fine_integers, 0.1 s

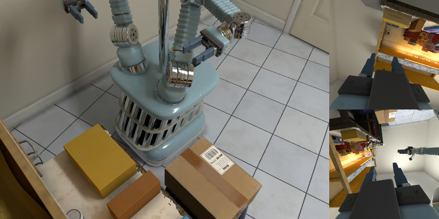R 311 -54 966, 5 98 -19, -100 3 -7, 50. L 183 367 968, 99 -10 -9, 9 99 -10, 48. Camera 743 838 1562, -43 -47 -77, -73 68 0
31059,-5379,96616,-13480,13139,10327,4960,18323,36716,96797,26,16614,-1552,4816

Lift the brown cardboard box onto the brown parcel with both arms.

32905,-3705,95928,-13927,12773,9769,960,21602,38312,96065,1787,17038,-178,816
